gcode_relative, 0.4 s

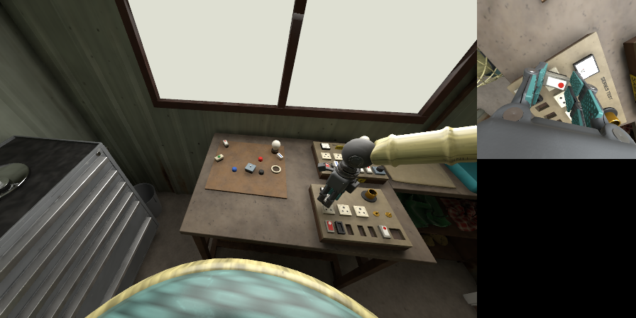R 561 -263 111, 1 1 -100, 72 -69 0, 44. Base. Camera 131 13 691, 70 12 -71, 17 -99 0

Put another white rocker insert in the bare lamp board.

G91 G1 X-45.9 Y-90.4 Z2.5 A-0.2 B0.1 C27.2 S32.1
